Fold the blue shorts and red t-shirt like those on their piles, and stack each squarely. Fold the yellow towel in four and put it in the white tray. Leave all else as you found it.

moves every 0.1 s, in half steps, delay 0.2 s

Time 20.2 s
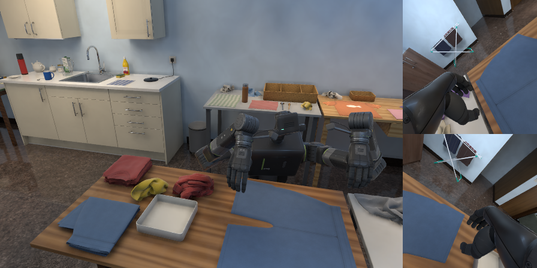C525 R536643454500600500469500405045t515517624i521577625m504576625r488577622l473580610e505650518 L635643457500600500531500595044t515483624i520423625m504424625r488423622l473420610e683657504

R495510490e496504501 L497510489e508500502
R486524477l500499500e488504505 L496524473l500501500e513502504
R477542459e483508507 L494544454e519504506
R472552449e487514502 L490554440e515504505
R470560442e492526493 L490562434e503514497
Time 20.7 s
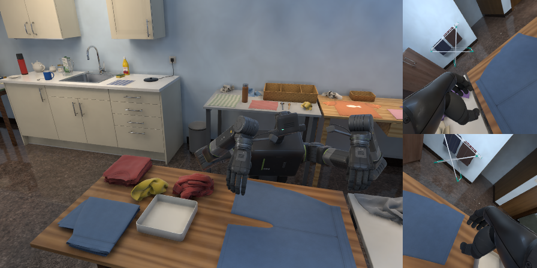C525 R535647451500600500469500405045t515517624i521577625m504576625r488577622l473579610e503650519 L635646453500600500531500595045t515483624i520423625m504424625r488423622l473421610e685656504

R469560440t500501500r500499500 L490560434
R469560440i500499500 L490562434t500499500i501501500
R470562442 L490562434t500500501i501500500r500501500
R470560442m500499500l500499500 L490562434t500495500i500503500m500501500l500501500
R470558442 L490560434t500499500i500501500
